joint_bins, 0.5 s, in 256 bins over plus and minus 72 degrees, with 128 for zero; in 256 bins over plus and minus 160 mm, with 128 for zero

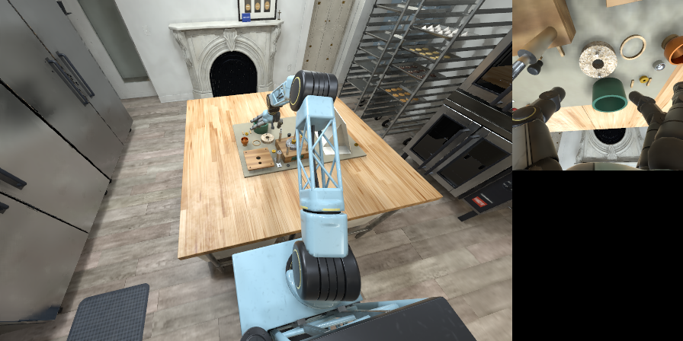R joints 14 55 10 72 -14 30 -78, 994 -131 1052, 41 -5 -91, 19 98 4, 115, tips 0 -70 176, 30 124 157, 0 68 178, -30 122 160. Torso joints 648. Base. Camera 15 186 1794, 62 -14 -77, -22 -98 0

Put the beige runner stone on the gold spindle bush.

127 135 127 127 127 122 130 195 128 128 128 128 128 128 128 128 128 128 128 128 128 128 128 128
